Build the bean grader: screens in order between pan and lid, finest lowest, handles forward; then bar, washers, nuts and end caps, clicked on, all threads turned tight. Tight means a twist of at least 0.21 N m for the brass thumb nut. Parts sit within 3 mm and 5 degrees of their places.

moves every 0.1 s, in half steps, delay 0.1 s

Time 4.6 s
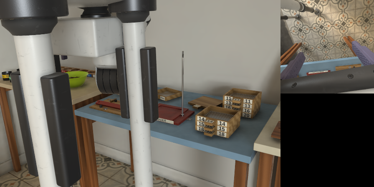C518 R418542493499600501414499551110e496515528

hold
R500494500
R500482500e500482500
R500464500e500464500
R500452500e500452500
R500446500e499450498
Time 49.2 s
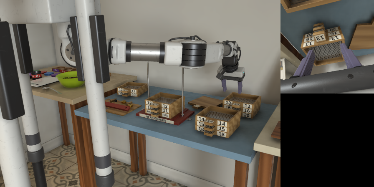C518 R610604559523592533419499559060e539542470

R522548507
R505528502
R501510502
hold
hold
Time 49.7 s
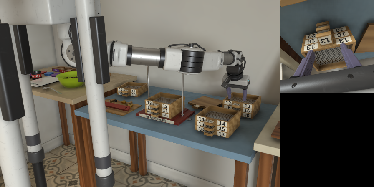C518 R613611560524591533419500559060e539546473

R500516500
R502532499
R501542502
R501540504
R503534503
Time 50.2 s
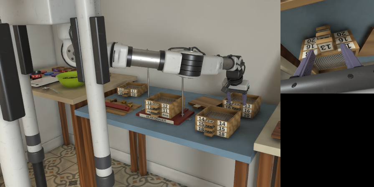C518 R613619560524591533419500559060e538551475

R503524503
R501514502
hold
hold
R501498502498498501460
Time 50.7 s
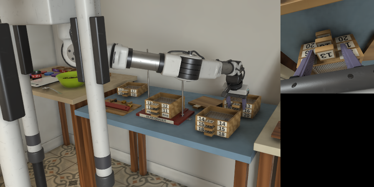C518 R614622561524591533419500559060e538553477

R501498502500498500460
R500500500500500500460e503492503
hold
R502498499500500500460
R500500500500500500460
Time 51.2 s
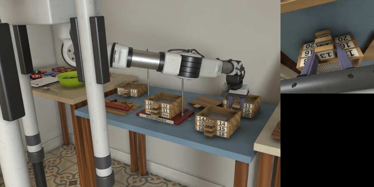C518 R614622561524592533419500558035e538552477

hold
hold
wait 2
R500478500
R498458501
R491446503
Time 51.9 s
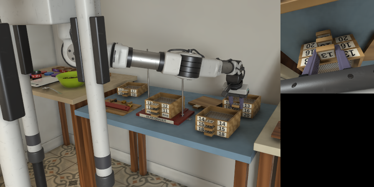C518 R614620561524592532419500559035e538550476

R477444506
R456434514e504462464
R439422520e503450461
R425418522e502450463
R423418523e503446471
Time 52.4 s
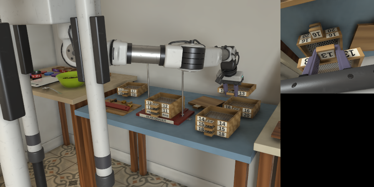C518 R605604563524592532419501558035e539542470

R421420524
R420422524
R418422527
R417426530e497454497
R414430533e496448508
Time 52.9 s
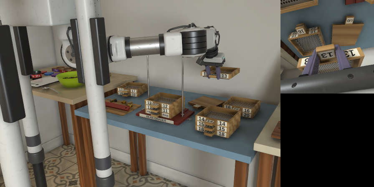C518 R584584570524592532419500558035e539529465

R412434534
R407444537
R403452539e495464523
R398466536e495466527
R394478531502500499500e495472527
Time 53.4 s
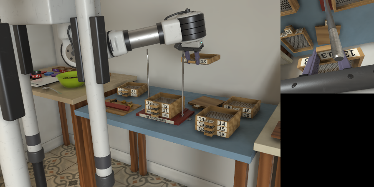C518 R560568579523592533419500558035e538518469

R393496515e496482518
R392514496e498490505
R405540477e500502494
R419562463500500500500
R434578453
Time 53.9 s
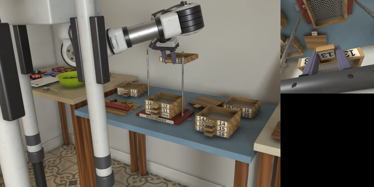C518 R532569581524591533419500558035e537513472

R446586449e506536475
R456592448e505540473
R462592448e504542471
R466588453e504544475
R473580461e503542480
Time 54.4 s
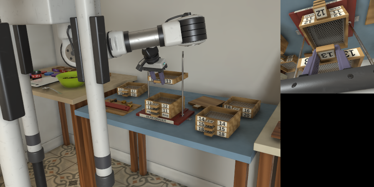C518 R518595566524591533419500559035e539525464

R483566476e503536490
R492548490e502530499
R497524499e501514504
R500506500
hold
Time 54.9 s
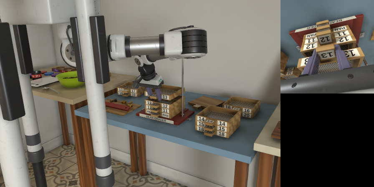C518 R515608562524592532419500558035e539531464

R500500500502500499500
hold
hold
R501506497498500501500
R501516496495500504500
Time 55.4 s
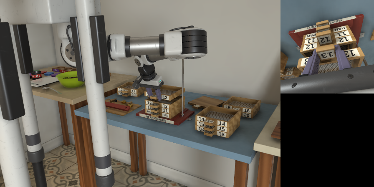C518 R515609562524592532419500558035e539531464

R499520496
R499518498
R500512500
R500510500500500500525
hold
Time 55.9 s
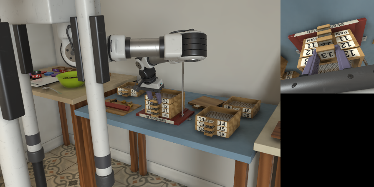C518 R515613562523592531419500558035e539534464

hold
hold
hold
hold
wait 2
R499478498
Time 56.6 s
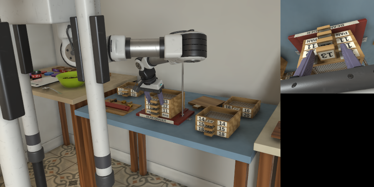C518 R515613561522592531419500558060e539534464

R498458494e499470490
R498446488496500501500e498456488
R506446481495500504500e494456479
R526444465493502505500
R547448447490502508500
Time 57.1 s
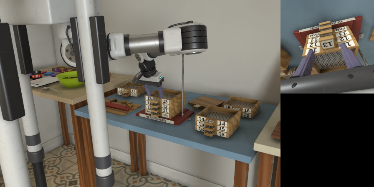C518 R515602558521594529419500558060e538524459

R564460435488502508500
R573474431488500508500e475476424
R579488429489500510500e473482431
R581496431489502510500
R581504431488502508500
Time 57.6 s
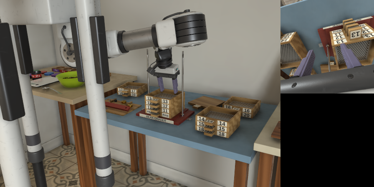C518 R534594541513597519419500559060e531518439

R581508431488502508500
R581514431488502508500e485506465
R580520433490502508500e489506474
R579532436487500507500e495510487
R573542438487500507500e501520496
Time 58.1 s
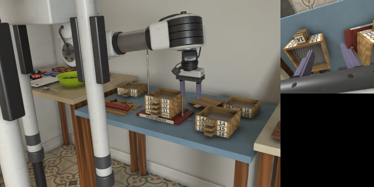C518 R555597523506599509420499560060e528521431

R560550449488502508500e506526504
R545554460490502508500e507526508
R524548479493502505500
R510538492496500501500
R502520499
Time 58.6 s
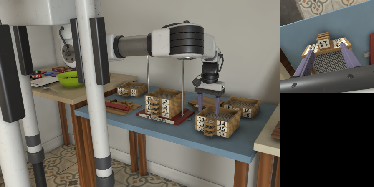C518 R567610512500600501421499561060e530528433

hold
hold
R506516500
R513532500
R511544500
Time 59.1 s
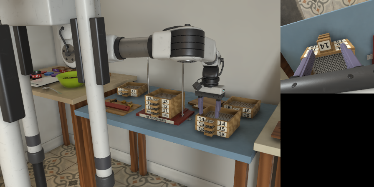C518 R568613512500600500421500561060e530530434

R507544502
R504536505e507516513
R504526505
R503514501
R500508500
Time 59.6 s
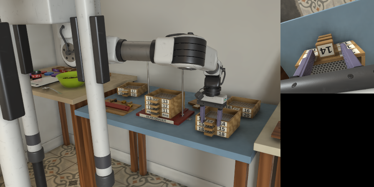C518 R570622513500600500421500561060e531534436

hold
R500506500497500499460
R500506500497500499460
R500500500500500500460
hold
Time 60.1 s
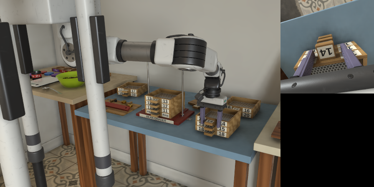C518 R570623513500600500421500561060e532535436

hold
R500500500500500500460
R500500500500500500464
hold
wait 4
R500476500
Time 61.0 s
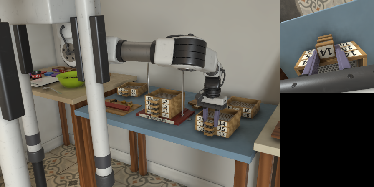C518 R570623513500600500421500561035e532535436

R498452501
R484432502
R464426500e490454483
R439428501e482446474
R418436504e480450473
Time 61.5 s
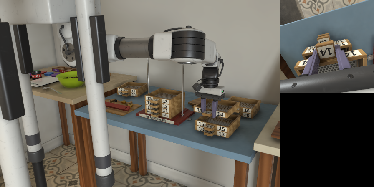C518 R565609513500600500421500561035e529525432

R404450505e480462475
R399456508500498500500e483464483
R397464515e490474491
R398466524e497476503
R402470535e506474523
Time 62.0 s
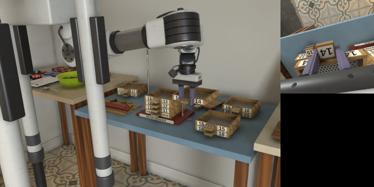C518 R539597516501600500420501560035e526516429

R404474545e515480537
R406474553501498502500e522486550
R410474558e525484563
R417478564502498499500e527486575
R426482571e528490590
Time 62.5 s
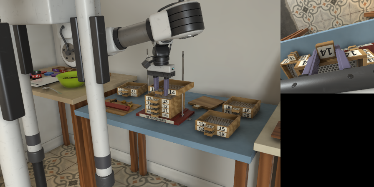C518 R514590528500600499420500559035e531511444

R444490582500498500500e528498603
R471500591e523502606
R510514592e517514594
R541526590e514524574
R551540577e512534557
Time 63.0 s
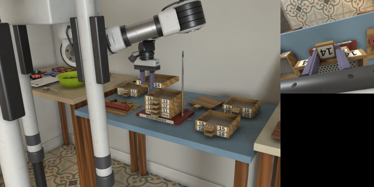C518 R505589549500600499419500559035e536511466

R547550562e509536548
R532552535e505532532
R514544514
R505526502
hold
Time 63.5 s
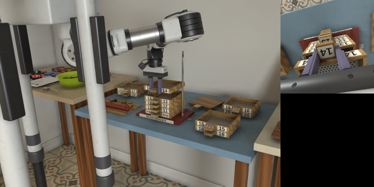C518 R514602562500600499419500559035e538521478

hold
hold
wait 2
R499508498500500500500
R499518496498500501500
R499522498
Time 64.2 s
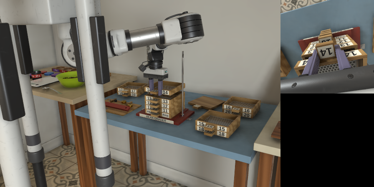C518 R515604562500600499419500559035e539522478

R498518501
R498512501
R500510500500500500525
hold
hold
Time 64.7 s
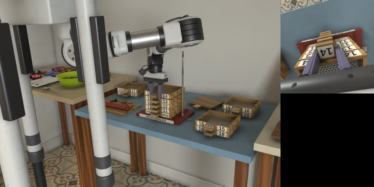C518 R514607562499600499419500559035e539524478

hold
hold
hold
hold
hold
R497478497
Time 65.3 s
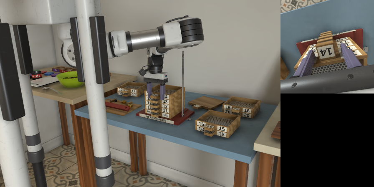C518 R515608562499600498419500559060e539524478

R497456492e497470486
R503442484e496462476
R514438474e495464462
R534446458e494470441
R556460442e492480424
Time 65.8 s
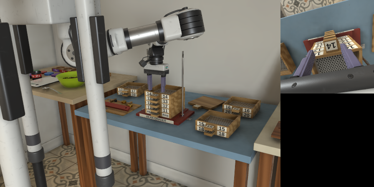C518 R517594556499600499419500559060e538516470

R569480433501502502500e489488417
R575496431
R580510431502502499500
R580516433e486512431
R578522434e485510441
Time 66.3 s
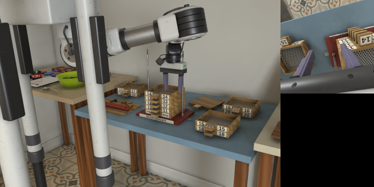C518 R537593538499600500420499560060e534516449

R577526436e486514450
R578532438e488522455
R578536438e488520462
R574544440
R569550443501502497500
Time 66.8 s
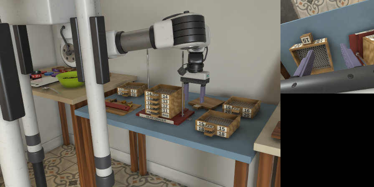C518 R558602521499600500420500560060e531521437

R561560451
R551564458e498534488
R532558476500500500500
R516546490
R506526498
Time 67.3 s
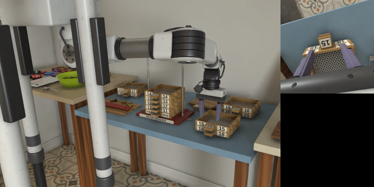C518 R569616513500600500420500561060e531529434

hold
hold
hold
R500516500
R500532500
R501542502
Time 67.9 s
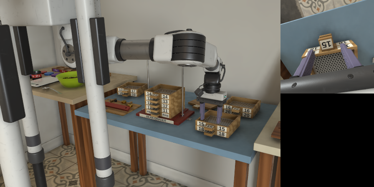C518 R569620512500600500420500561060e531533435

R503540501
R503534503e504514511
R501526504
hold
R500508500
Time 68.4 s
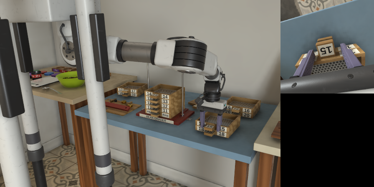C518 R570629513500600500420500561060e532537437

hold
R500498500500500500460
R500498500500500500460
R500500500500500500460
hold
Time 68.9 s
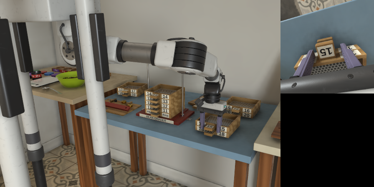C518 R570629513500600500420500561060e532537437

R500500500500500500460
R500500500500500500464
hold
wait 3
R500476500
R498452501
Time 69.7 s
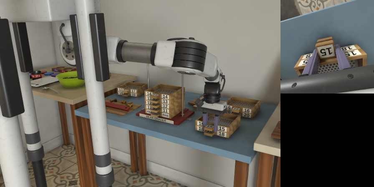C518 R570629513500600500420500561035e532537437

R484430502
R462420501
R439420501
R420428503e482452474
R408438505e481452477
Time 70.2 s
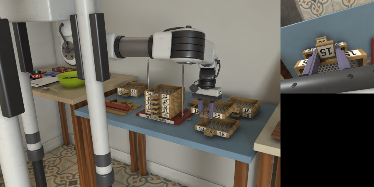C518 R561610513500600500420500561035e528525431

R403444507e482458479
R398448513e486460490
R399452521e494468500
R401456533500498500500e504474516
R405458543e512472534
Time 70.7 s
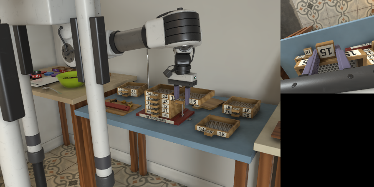C518 R537597516500600500420500560035e526517428

R407462548e517474549
R409464556501498502500e522476560
R414466563e524478574
R423468570e525480589
R440474583e526486601
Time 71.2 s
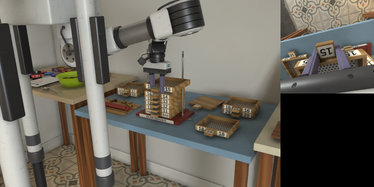C518 R511587531500600499419500559035e532509447

R465484593502498499500e522494605
R505498596e517506596
R537514591e514518580
R550532580e512530568
R549546565e509534556
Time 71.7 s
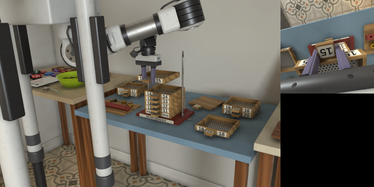C518 R509586555499600500419500558035e537511471

R533550539
R514546516
R505528502
R502510499
hold
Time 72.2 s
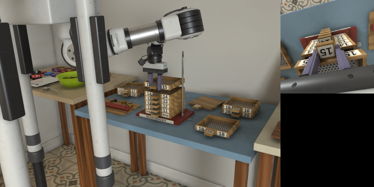C518 R514596562500600500419500558035e538517476

hold
R501508497498500501500
R501518497496500501500
R501522497496500501500
R501520497
